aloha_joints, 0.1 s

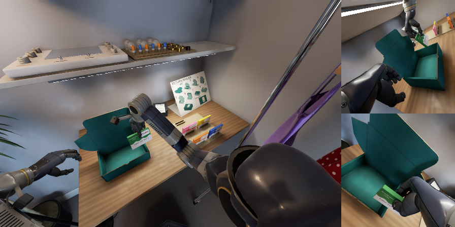R joints 10 50 -32 90 21 -108 22, 533 -103 172, -23 -1 -97, 97 11 -23, 9, tips 16 33 124, 21 57 125, 4 58 125, -12 57 121, -28 58 109. L joints 0 32 28 93 43 -100 -61, 538 197 150, 24 -28 -93, -60 71 -37, 33, tips 14 -23 124, 21 -70 125, 4 -70 125, -13 -72 122, -28 -73 110. Torso joints 580. Base. Camera 107 -44 651, 66 -40 -64, -52 -86 0
[0.006, 0.552, 0.496, 1.616, 0.742, -1.739, -1.065, 0.34, 0.014, -0.023, 0.124, 0.021, -0.070, 0.125, 0.004, -0.070, 0.125, -0.013, -0.072, 0.122, -0.028, -0.073, 0.110, 0.175, 0.870, -0.555, 1.567, 0.371, -1.886, 0.388, 0.09, 0.016, 0.033, 0.124, 0.021, 0.057, 0.125, 0.004, 0.058, 0.125, -0.012, 0.057, 0.121, -0.028, 0.058, 0.109, 0.580, 0.000, 0.000, 0.000]

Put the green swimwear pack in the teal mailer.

[0.006, 0.552, 0.496, 1.616, 0.743, -1.739, -1.065, 0.33, 0.014, -0.023, 0.124, 0.021, -0.070, 0.125, 0.004, -0.071, 0.125, -0.013, -0.072, 0.122, -0.027, -0.073, 0.110, 0.040, 0.929, -0.549, 1.434, 0.379, -1.885, 0.474, 0.00, 0.016, 0.050, 0.119, 0.020, 0.049, 0.122, 0.004, 0.054, 0.123, -0.013, 0.056, 0.121, -0.027, 0.057, 0.109, 0.580, 0.000, 0.000, 0.000]
